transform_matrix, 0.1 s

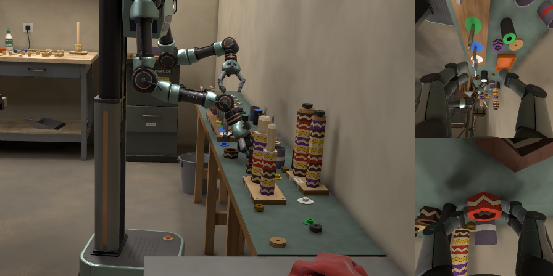R 518 -348 25, 54 -21 -82, 36 93 0, 49, tips 0 -33 145, 12 34 146, -12 34 147. L 416 203 195, 7 -57 -82, 99 12 0, 55, tips 0 37 145, 12 -35 146, -12 -35 146. Base. Camera 411 -2380 594, -4 97 -24, 100 5 5
right matrix: -0.763 0.361 0.536 0.518 0.295 0.933 -0.208 -0.348 -0.575 0.000 -0.818 0.025; gripper: 0.049; thumb: 0.000 -0.033 0.145; index: 0.012 0.034 0.146; middle: -0.012 0.034 0.147
left matrix: -0.101 0.992 0.073 0.416 0.811 0.125 -0.571 0.203 -0.576 0.002 -0.817 0.195; gripper: 0.055; thumb: 0.000 0.037 0.145; index: 0.012 -0.035 0.146; middle: -0.012 -0.035 0.146
base: 0.000 0.000 0.000

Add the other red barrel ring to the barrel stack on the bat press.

right matrix: -0.756 0.389 0.526 0.518 0.316 0.921 -0.227 -0.348 -0.573 -0.005 -0.820 0.057; gripper: 0.034; thumb: 0.000 -0.007 0.137; index: 0.012 0.012 0.142; middle: -0.012 0.012 0.142
left index: 0.012 -0.036 0.146; middle: -0.012 -0.036 0.146
